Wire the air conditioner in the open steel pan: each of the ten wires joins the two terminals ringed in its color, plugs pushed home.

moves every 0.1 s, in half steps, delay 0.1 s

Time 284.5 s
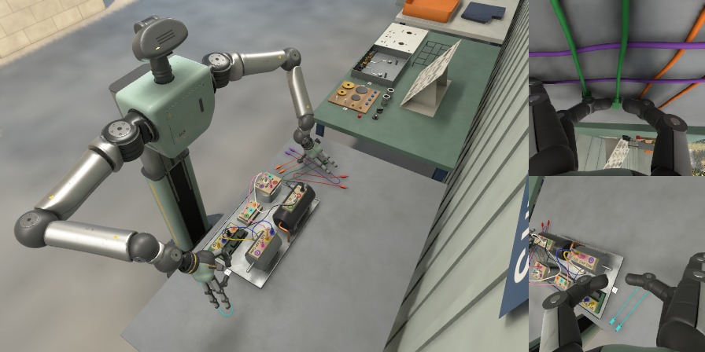C550 R457751368561578518487531406022t500479629i523601631m500519630r477603629e340683370 L558812547546587519448509585011t500516629i523398630m500487631r477397629e518695588

Lt500500499m500501499
Lt500498498i500501500m500505497r500503503
Lt500497498i500504503m500506497r500506505
Li500506505
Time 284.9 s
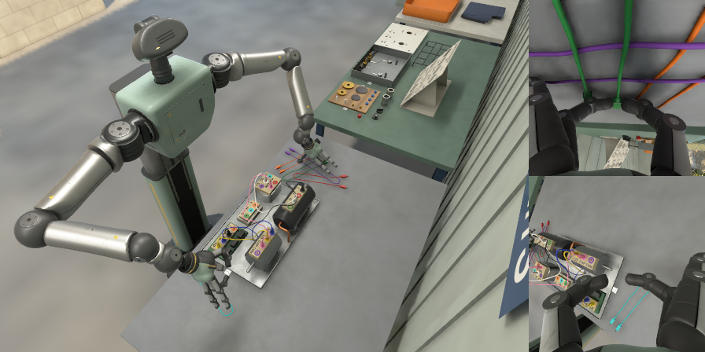C550 R457751368561578518487531406022t500479629i523601631m500519630r477603629e340683370 L558812547546587519448509585009t500515629i523399631m500489630r477398630e518695588

Lt500497498i500507506r500506505
Li500507506r500506505
Li500508506r500506505
hold
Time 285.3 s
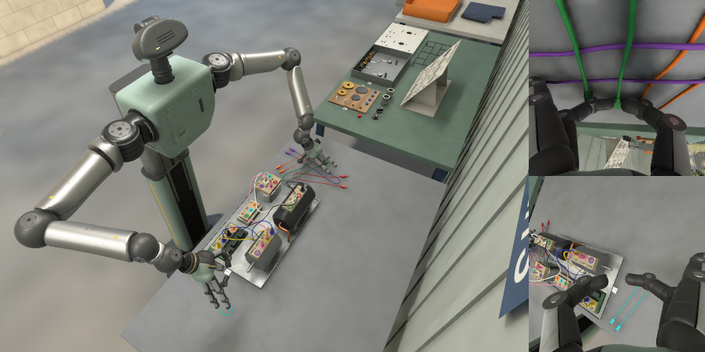C550 R457751368561578518487531406022t500479629i523601631m500519630r477603629e340683370 L558812547547587518448510585008t500514629i523400632m500489630r477405636e518695588

L498502506t500496498i500508506m500507497r500501501
L498486506t500492495i500506505m500514492r500499499
L498464504t500487492m500520486r500500499
L496438498498500500500t500488493i500506505m500518488r500501501
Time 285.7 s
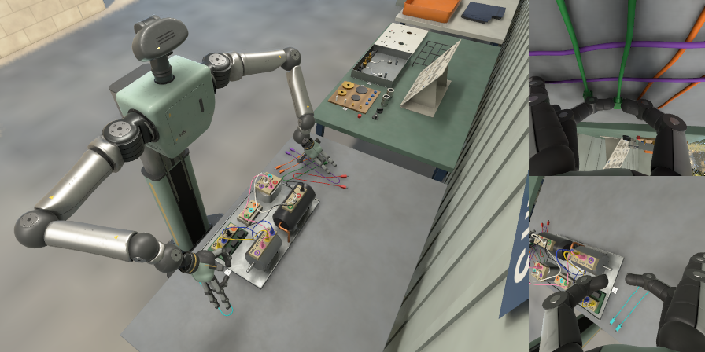C550 R457751368561578518487531406022t500479629i523601631m500519630r477603629e340683370 L558811547546587519448509585007t500514629i523403634m500490630r477408638e518695588

L489420489490502501500t500492496i500506504m500513493r500501501
L479408475482502501500t500494497m500510495
L470406462478504503500t500493496i500504502m500512493
L463408452476506503500t500491495i500504503m500514491
